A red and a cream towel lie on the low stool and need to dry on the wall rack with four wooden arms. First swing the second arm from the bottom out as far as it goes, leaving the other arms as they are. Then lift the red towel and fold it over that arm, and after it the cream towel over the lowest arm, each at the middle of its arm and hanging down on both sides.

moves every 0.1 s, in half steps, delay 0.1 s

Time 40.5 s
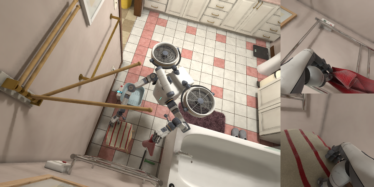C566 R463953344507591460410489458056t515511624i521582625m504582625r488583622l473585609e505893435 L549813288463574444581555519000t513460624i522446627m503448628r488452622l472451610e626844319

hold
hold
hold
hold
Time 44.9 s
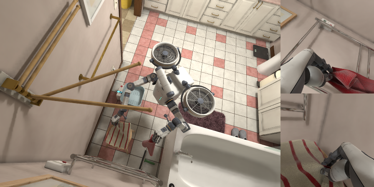C566 R465938343501590457410482460003t517535625i522553627m505553626r488554619l473549609e503889439 L549813288464574444581555519000t513460624i522446627m503448628r488452622l472451610e625844319

R519404492498502510500
R522404498498502510500
R527402501496500511500
R532404505496500511500
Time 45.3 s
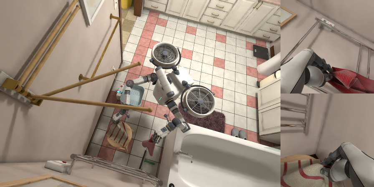C566 R469917342493589455412473461003t517536625i522554627m505554626r488554619l473549609e500879441 L549813288464574444581555519000t513460624i522446627m503448628r488452622l472451610e625844319

R539406510498500510500e493452513
R544406516499500511500e496446514
R548404521499500511500
R550406521500500510500
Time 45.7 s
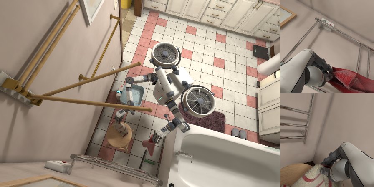C566 R477896345485587454414465462003t517536625i522554627m505554626r488554619l473549609e499869445 L549813288464574444581555519000t513460624i522446627m503448628r488452622l472451610e625844319

R550406524500500510500
R550406524500500510500e506446508
R553408524500498510500e509442508
R558410525499496511500
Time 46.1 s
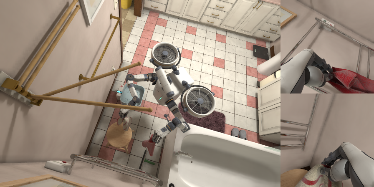C566 R488876350478586453417458463003t517536625i522554627m505554626r488554619l473549609e499859447 L549813288463574444581555519000t513460624i522446627m503448628r488452622l472451610e625844319

R559416529499496508500
R562420532498494507500
R566424534498492507500
R570430536498490507500e515456516
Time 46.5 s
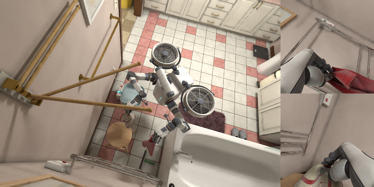C566 R501858357474583451422452460003t517536625i522555627m505554626r488554619l473549609e502848449 L549813288464574444581555519000t513460624i522446627m503448628r488452622l472451610e625844319

R575432539498486504500e516456520
R578436543498484504500e516460523
R578442543498484504500
R581444543497482503500
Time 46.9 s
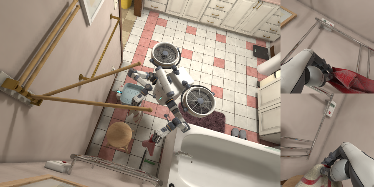C566 R517843365475581447428448454003t518536625i522555627m505554626r488554619l473549609e505839453 L549813288464574444581555519000t513460624i522446627m503448628r488452622l472451610e626844319

R583444546497482503500
R579448544497482503500
R564458535497486503500
R543472525498490501500
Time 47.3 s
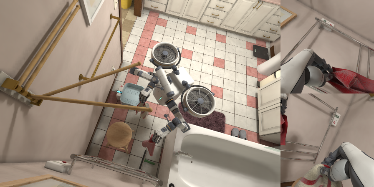C566 R534832375480579442436445447003t518537625i522555627m505554626r488554619l473549609e509832456 L549813288464574444581555519000t513460624i522446627m503448628r488452622l472451610e626844319

R522486511500494500500
hold
hold
hold
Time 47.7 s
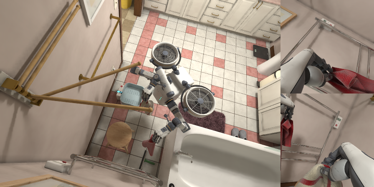C566 R538829377482579442438445445003t518537625i522555627m505554626r488554619l473549609e511830457 L549813288464574444581555519000t513460624i522446627m503448628r488452622l472451610e626844319

hold
hold
hold
hold
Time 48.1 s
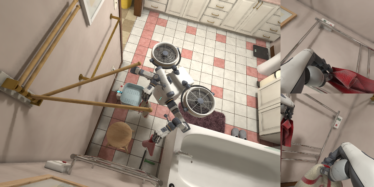C566 R538829377482579442438445445003t518537625i522555627m505554626r488554619l473549609e511830457 L549813288464574444581555519000t513460624i522446627m503448628r488452622l472451610e626844319

hold
hold
hold
hold
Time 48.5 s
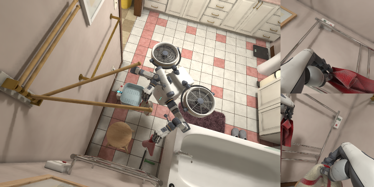C566 R538829377482579442438445445003t518537625i522555627m505554626r488554619l473549609e511830457 L549813288464574444581555519000t513460624i522446627m503448628r488452622l472451610e626844319

R500498500
hold
hold
hold
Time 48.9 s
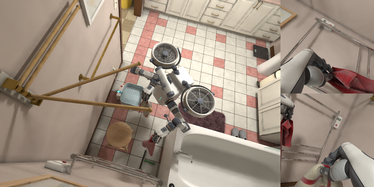C566 R538829377482579442438445445003t518537625i522555627m505554626r488554619l473549609e511830457 L549813288464574444581555519000t513460624i522446627m503448628r488452622l472451610e626844319

hold
hold
hold
hold
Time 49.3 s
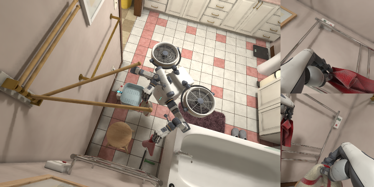C566 R538829377482579442438445445003t518537625i522555627m505554626r488554619l473549609e511830457 L549813288464574444581555519000t513460624i522446627m503448628r488452622l472451610e626844319

hold
hold
hold
hold
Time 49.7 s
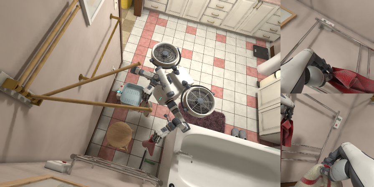C566 R538829377482579442438445445003t518537625i522555627m505554626r488554619l473549609e511830457 L549813288464574444581555519000t513460624i522446627m503448628r488452622l472451610e626844319

hold
hold
hold
hold
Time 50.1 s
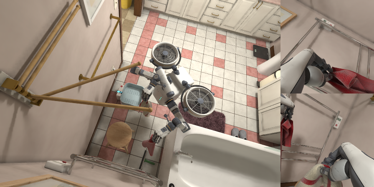C566 R538829377482579442438445445003t518537625i522555627m505554626r488554619l473549609e511830457 L549813288464574444581555519000t513460624i522446627m503448628r488452622l472451610e626844319

hold
hold
hold
hold
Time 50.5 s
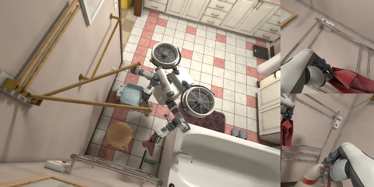C566 R538829377482579442438445445003t518537625i522555627m505554626r488554619l473549609e511830457 L549813288464574444581555519000t514460624i522446627m503448628r488452622l472451610e626844319

hold
hold
hold
hold
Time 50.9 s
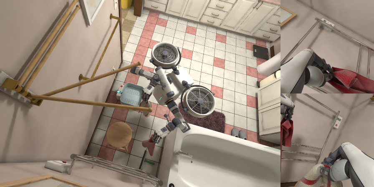C566 R538829377482579442438445445003t518537625i522555627m505554626r488554619l473549609e511830457 L549813288464574444581555519000t514460624i522446627m503448628r488452622l472451610e626844319

hold
hold
L500498500
R500494500e502492506 L500494500
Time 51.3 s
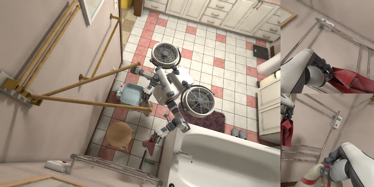C566 R538829377482579442438445445003t518537625i522555627m505554626r488554619l473549609e511830457 L549813288464574444581555519000t514460624i522446627m503448628r488452622l472451610e626844319

R500488500e502484506 L500488500e500488500
R500480500e500478503 L501480502e500480500
R498476501e500474500 L500474500e500474500
R498468501e500468500 L500468500e500468500
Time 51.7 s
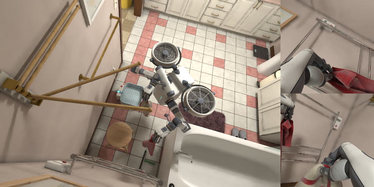C566 R538826377482579442438445445003t518537625i522555627m505554626r488554619l473549609e511827458 L549809288464574444581555519000t514460624i522446627m503448628r488452622l472451610e625842319

R500462500e500462500 L500462500e500462500
R500456500e502456499 L500456500e498456501
R500450500e502454499 L500450500e497452503
R500446500e504454499 L500446500e495450504
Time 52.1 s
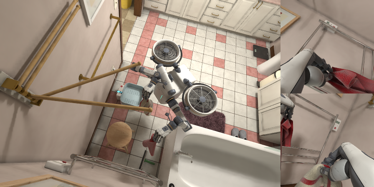C566 R538817377482579442437445445003t518537625i522555627m505554626r488554619l473549609e511819458 L549801288464574444581555519000t514460624i522446627m503448628r488452622l472451610e625834319

R501452502e503456500 L501452502e497454503
R501458502e500460500 L500460500e500460500
R500460500e500460500 L500462500e500462500
R500464500e500462500 L500462500e502462499
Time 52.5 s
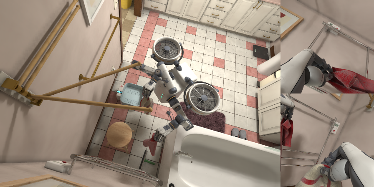C566 R538807377482579442437445445003t518537625i522555627m505554626r488554619l473549609e511809458 L549791288464574444582555519000t514460624i522446627m503448628r488452622l472451610e625824320

R500462500e500460500 L500460500e500460500
R500458500e500458500 L500458500e500458500
R500458500e500458500 L500458500e500460500
R500458500e500460500 L500458500e500460500
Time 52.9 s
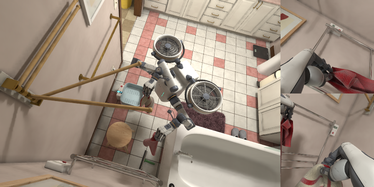C566 R538798377482579442437445445003t518537625i522555627m505554626r488554619l473549609e511801458 L549782288464574444581555519000t514460624i522446627m503448628r488452622l472451610e625815320

R500460500e500460500 L500460500e500460500
R500460500e500460500 L500460500e502460499
R500458500e500458500 L500458500e500458500
R500458500e500458500 L500458500e500458500
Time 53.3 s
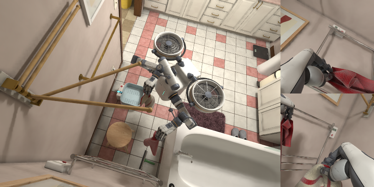C566 R538789377482579442438445445003t518537625i522555627m505554626r488554619l473549609e511792458 L549773288464574444581555519000t514460624i522445627m503448628r488452622l472451610e625806320

R500460500e500458500 L501460502e500458500
R500458500e500458500 L501458502e500458500
R500458500e500458500 L500458500e500458500
R501458502e500458500 L500458500e500458500
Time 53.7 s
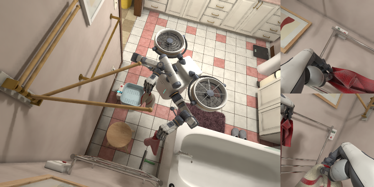C566 R538780377482579442438445445003t518537625i522555627m505554626r488554619l473549609e511783458 L550764288464574444581555519000t514460624i522445627m503448628r488452622l472451610e625797320

R501458502e500458500 L500456500e500458500
R500458500e500458500 L500458500e500458500
R500456500e500458500 L500458500e500458500
R500460500e500460500 L500460500e500460500
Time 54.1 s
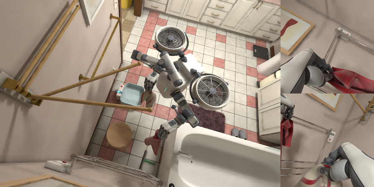C566 R538771377482579442438445445003t518537625i522555627m505554626r488554619l473549609e511774458 L549755288464574444582555519000t514460624i522445627m503448628r488452622l472451610e625788320

R500460500e500460500 L500458500e500460500
R500458500e500458500 L500456500e500456500
R500456500e500458500 L500456500e500456500
R500458500e500458500 L500458500e500458500
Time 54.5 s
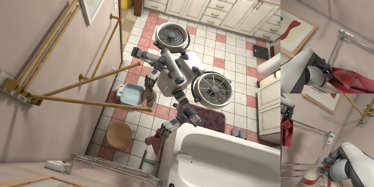C566 R538762377482579442438445445003t518537625i522555627m505554626r488554619l473549609e511765458 L549745288464574444581555519000t514460624i522445627m503448628r488452622l472451610e625779320

R500460500e500460500 L500460500e502460499
R500460500e500460500 L500460500e500460500
R500458500e500460500 L501458502e500460500
R500458500e500458500 L501458502e500458500
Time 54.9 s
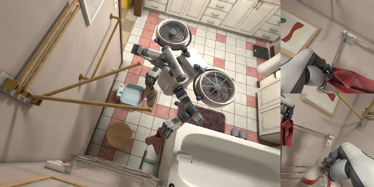C566 R538753377482579442438445445003t518537625i522555627m505554626r488554619l473549609e511756458 L549737288464574444581555519000t514460624i522445627m503448628r488452622l472451610e625770320

R501460502e500458500 L500460500e502460499
R500456500e500456500 L500458500e500456500
R500456500e500458500 L500458500e500458500
R500462500e500460500 L500462500e502460499
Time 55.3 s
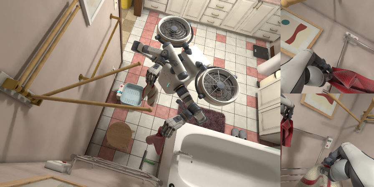C566 R538745377482579442438445445003t518537625i522555627m505554626r488554619l473549609e511746458 L549729288464574444581555519000t514460624i522445627m503448628r488452622l472451610e625760320

R500468500e498462501 L500468500e504464499
R500476500e497468503 L500474500e504472499
R498482501e498480501 L500482500e502480499
R498490501e500490500 L500490500e500490500
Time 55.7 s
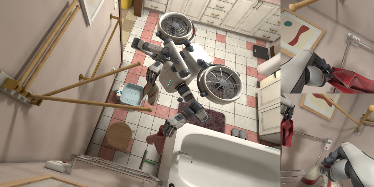C566 R538737377482579442438445444003t518537625i522555627m505554626r488554619l473549609e511738458 L549721288463574444581555519000t514460624i522445627m503448628r488452622l472451610e626753319

hold
hold
hold
hold
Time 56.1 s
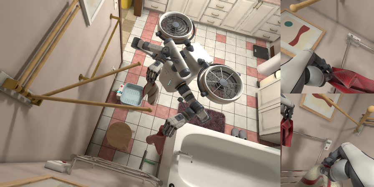C566 R538737377482579442438445445003t518537625i522555627m505554626r488554619l473549609e511737458 L549720288464574444581555519000t514460624i522445627m503448628r488452622l472451610e626752319

hold
hold
hold
R500496500 L500496500
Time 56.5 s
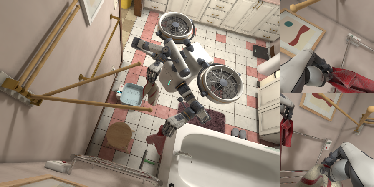C566 R538737377482579442438445445003t518537625i522555627m505554626r488554619l473549609e511737458 L549720288464574444581555519000t514460624i522445627m503448628r488452622l472451610e626752319

R500490500e502490499 L500490500e500490500
R500482500e500482500 L501482502e500482500
R501476502e500476500 L501476502e500476500
R501472502e500472500 L500472500e500472500
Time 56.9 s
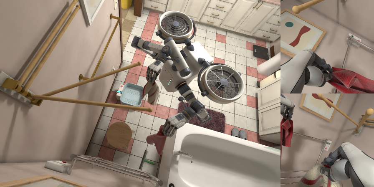C566 R538734377482579442438445445003t518537625i522555627m505554626r488554619l473549609e511735458 L550718288463574444581555519000t514460624i522445627m503448628r488452622l472451610e625750319

R500464500e500464500 L500464500e500464500
R500458500e500458500 L500456500e500458500
R500452500e502456499 L500452500e498454501
R500446500e503454497 L498448501e494450502
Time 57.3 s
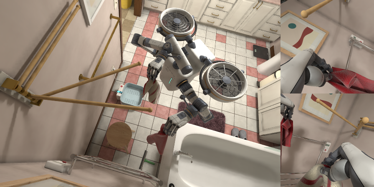C566 R538726377482579442438445445003t518537625i522555627m505554626r488554619l473549609e511727458 L550709288463574444581555519000t514460624i522445627m503448628r488452622l472451610e625742319

R500450500e502454499 L498450501e496452501
R500454500e500456500 L500454500e500454500
R500456500e500456500 L502456499e500456500
R500456500e500456500 L500454500e500456500
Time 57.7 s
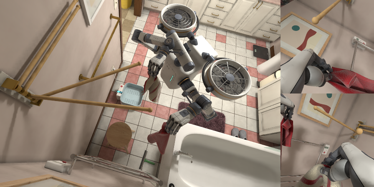C566 R538715377482579442437445445003t518537625i522555627m505554626r488554619l473549609e511718458 L549699288464574444582555519000t514460624i522445627m503448628r488452622l472451610e625732320

R501458502e500456500 L500456500e500456500
R500456500e500456500 L501456502e500456500
R500454500e500456500 L501456502e500458500
R500454500e500456500 L500456500e500456500
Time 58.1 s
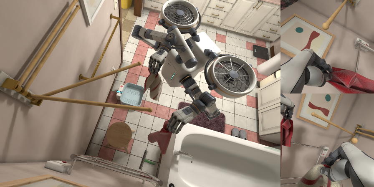C566 R538705377482579442437445445003t518537625i522555627m505554626r488554619l473549609e511708458 L549689288464574444581555519000t514459624i522445627m503448628r488452622l472451610e625722320

R500454500e500456500 L500454500e500454500
R500458500e500458500 L500458500e501458502
R500460500e500458500 L500460500e500460500
R501458502e500458500 L500458500e500458500
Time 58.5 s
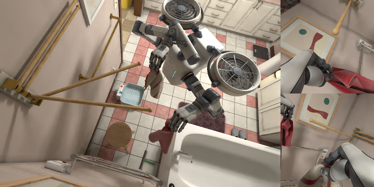C566 R538696377482579442438445445003t518537625i522555627m505554626r488554619l473549609e511699458 L549680288464574444581555519000t514459624i522445627m503448628r488452622l472451610e625713320

R500458500e500458500 L500456500e500456500
R500456500e500458500 L500456500e498456501
R500456500e500458500 L500456500e500458500
R501458502e500458500 L500460500e500458500
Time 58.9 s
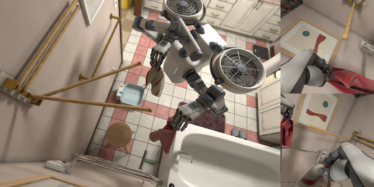C566 R538687377482579442438445445003t518537625i522555627m505554626r488554619l473549609e511689458 L549670288464574444581555519000t514459624i522445627m503448628r488452622l472451610e625703320

R500462500e500458500 L501460502e502460499
R500460500e500458500 L501458502e500460500
R500454500e500456500 L500454500e498456501
R500458500e500458500 L500458500e500458500
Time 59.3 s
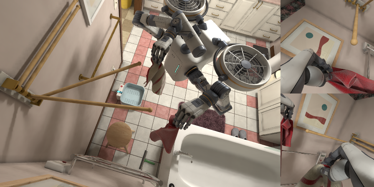C566 R538678377482579442438445445003t518537625i522555627m505554626r488554619l473549609e511680458 L549661288464574444581555519000t514459624i522445627m503448628r488452622l472451610e625694320

R500458500e500458500 L500458500e501458502
R500458500e500458500 L500458500e500458500
R501456502e500456500 L500456500e500458500
R501456502e500456500 L500458500e500456500
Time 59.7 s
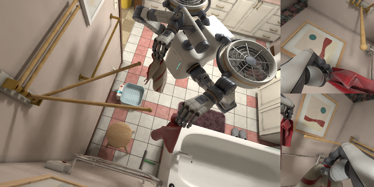C566 R538668377482579442438445445003t518537625i522555627m505554626r488554619l473549609e511671458 L549652288463574444581555519000t514459624i522445627m503448628r488452622l472451610e625685320

R500456500e500456500 L500456500e500456500
R500456500e500456500 L500454500e500456500
R500454500e500456500 L500454500e500456500
R500456500e500458500 L501458502e500458500
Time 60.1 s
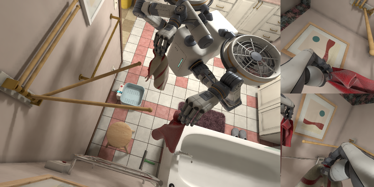C566 R538659377482579442438445445003t518537625i522555627m505554626r488554619l473549609e511661458 L549642288464574444581555519000t514459624i522445627m503448628r488452622l472451610e625676320

R500458500e500458500 L501458502e500458500
R500460500e500458500 L500458500e500458500
R500462500e498458501 L500460500e503460500
R500464500e498460501 L500466500e504462499
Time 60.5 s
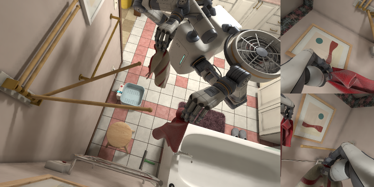C566 R538650377482579442438445445003t518537625i522555627m505554626r488554619l473549609e511652458 L549633288464574444581555519000t514459624i522445627m503448628r488452622l472451610e625666320

R500472500e498466501 L500474500e506470498
R500478500e498476501 L500478500e502478499
R498488501e500486500 L500486500e500486500
R498494501
